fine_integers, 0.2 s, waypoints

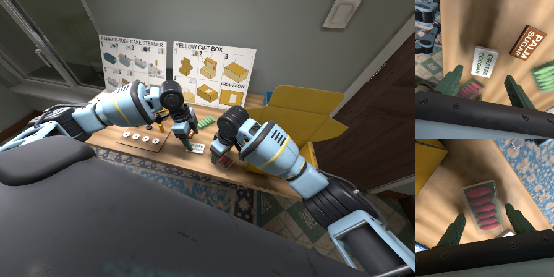R 454 88 26, 3 10 -99, -92 39 1, 76. L 459 217 64, 4 -24 -97, 99 17 0, 80. Base. Camera 154 28 514, 58 23 -78, 37 -93 0
45408,8835,2583,-16874,25526,990,7600,45877,21657,6416,18999,22571,-2366,8000,0,0,0

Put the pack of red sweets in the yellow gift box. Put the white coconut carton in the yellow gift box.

45401,9020,1122,-16851,25470,984,3600,45496,20735,2642,18902,22664,-2364,6800,-4,-16,0
